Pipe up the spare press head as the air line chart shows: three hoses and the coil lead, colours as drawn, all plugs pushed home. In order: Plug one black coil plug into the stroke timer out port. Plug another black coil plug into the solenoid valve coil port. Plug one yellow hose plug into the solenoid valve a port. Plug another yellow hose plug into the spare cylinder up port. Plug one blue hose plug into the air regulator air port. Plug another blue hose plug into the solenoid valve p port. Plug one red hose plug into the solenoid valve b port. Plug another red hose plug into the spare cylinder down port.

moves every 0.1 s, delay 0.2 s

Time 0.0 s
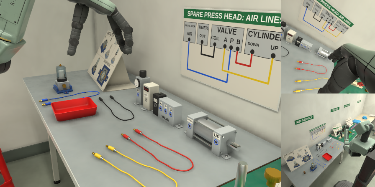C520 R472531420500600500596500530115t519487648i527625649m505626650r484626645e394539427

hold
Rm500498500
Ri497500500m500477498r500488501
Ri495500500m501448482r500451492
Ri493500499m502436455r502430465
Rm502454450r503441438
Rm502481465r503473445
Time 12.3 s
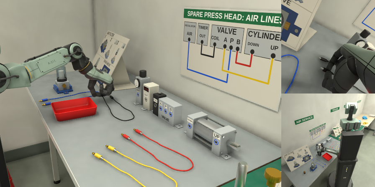C520 R457608535495599513597502523000t523544628i526567630m508553577r486550569e382557445

R525492472508535505500r500502499
R524491472508536503500
R524492471508536502500
R524492472508536501500
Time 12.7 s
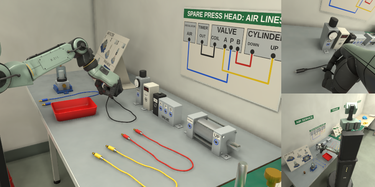C520 R467603523498596528596510473000t523544628i526567630m508554576r486551567e383558446

R523492474507534499500
R522492475506533498500
R519494478506530498500
R517495482505525498500
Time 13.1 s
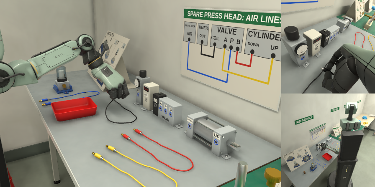C520 R478600511515592537569517430000t523544628i526566630m508554576r486552567e385558449

R515497486504520498500
R512500490503515498500
R508501495501509499500
hold
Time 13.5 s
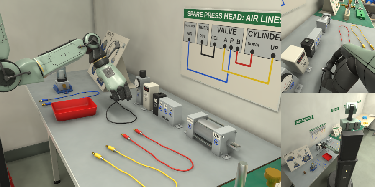C520 R486598504530588536541522412000t523544628i526566630m508554576r486552567e388557452

hold
hold
R508505505496497507500
R517511510493495514500
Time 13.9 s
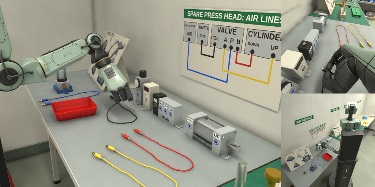C520 R487598503533588535537522410000t523544628i526566630m508554576r486552567e390557453

R522514512492495518500
R522514512492495518500
R520509510494496514500
R515504509496497508500
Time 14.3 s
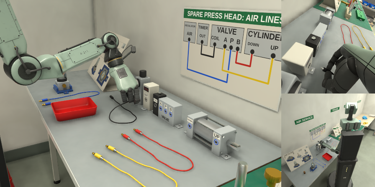C520 R493603507511596527538521410000t523544628i526566630m508554576r486552567e402555462

R512501507498499503500
R509500505500500501500
hold
hold
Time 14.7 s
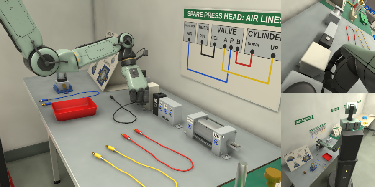C520 R499605510499597522539521410000t523544628i526567630m508554576r486552567e415550471

hold
R503499502500501500500
R505499504500503500500
R506499505500504500500
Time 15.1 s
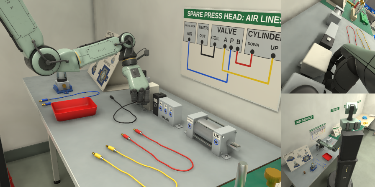C520 R500605510499597523539521410000t523544628i526567630m508554576r486552567e416550472

R506499505499504500500
R507499506499503501500
R509498506500503501500t505517491
R510498507500503500500
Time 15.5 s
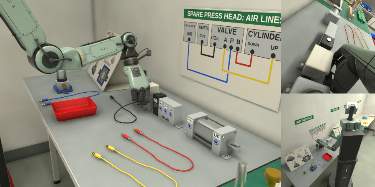C520 R501605511500598522533520408000t521544628i525567631m508554576r486552567e418549474

R508499506500503500500
R508498506t504517490
hold
R507498506500500500500
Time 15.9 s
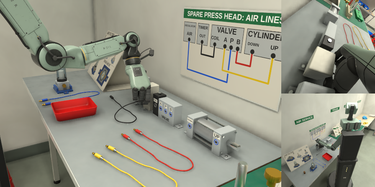C520 R502605512500598522529521406000t520544628i525567631m508554576r486552567e421547476

hold
R506498505
R502499502
R498500498500500500500t504513493i502485491
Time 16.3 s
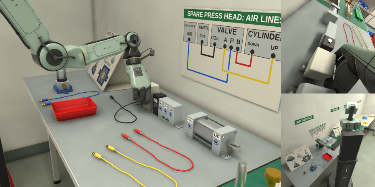C520 R502605512500598522528521406000t519544627i525567631m508554576r486552567e421547476

R498500498t501505498i500495498
Rt499500500i499500500
R499500499i500501500
Rt499499500i500501500
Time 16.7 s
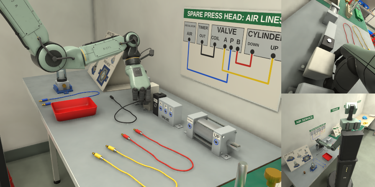C520 R502605512500598522528521406000t520543628i526567631m508554576r486552567e420548475

Rt499499499i500501500
Rt499497499i499503500
Rt501493501i499509499m500499504r500498504
Rt502492500i498509499m500498508r500497507
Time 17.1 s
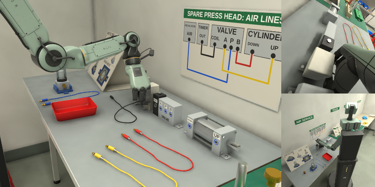C520 R502605511500598522528521406000t519542628i525569631m508554576r486552567e420547475

Rt503496501i499505500m500498509r500497508
Rt502500500m500500507r500499507
Rm500501506r500499505
Rt501501500r500500504
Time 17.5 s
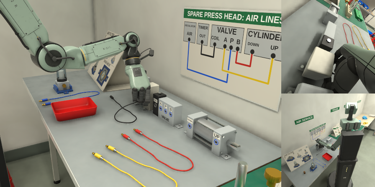C520 R502605511500598522528521406010t521535628i524577630m508551584r487549575e420548475

hold
Rm500500501r500500501
R499498500
R495490497500498500500
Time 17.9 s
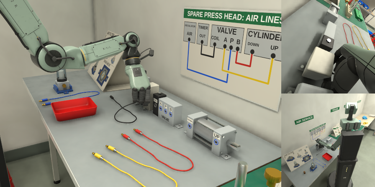C520 R502605511500598522528521406009t522536628i524577631m508552589r487549579e420548475

R490483496499494500500
R482486503498484499500
R476493512497474497500
R473500518497468496500
